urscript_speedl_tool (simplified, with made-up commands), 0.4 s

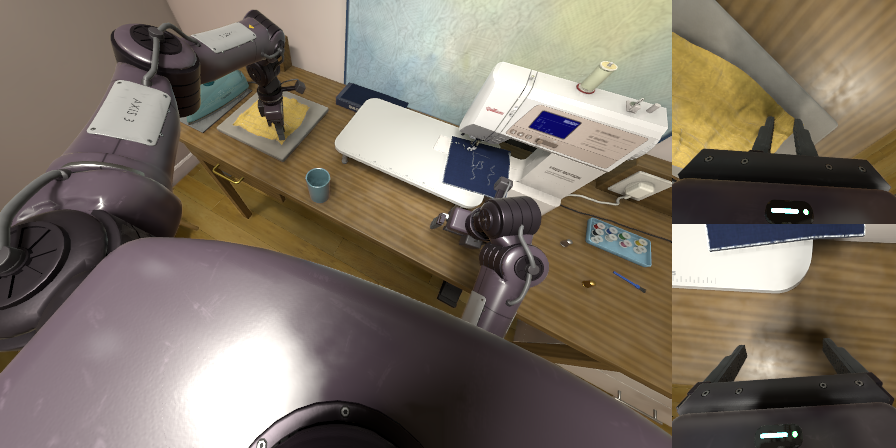R 312 530 232, 12 95 29, 93 -1 -38, 110. L -186 549 611, 1 100 0, 13 0 -99, 27. Camera 1335, 0 90 44, 100 0 0

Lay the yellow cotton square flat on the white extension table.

right: speedl(in_tool([0.000, 0.000, 0.000, 0.00, 0.00, 0.00]), a=5)
right: rq_move(0)
left: speedl(in_tool([-0.002, 0.000, 0.001, 0.00, 0.00, 0.00]), a=5)
left: rq_move(192)
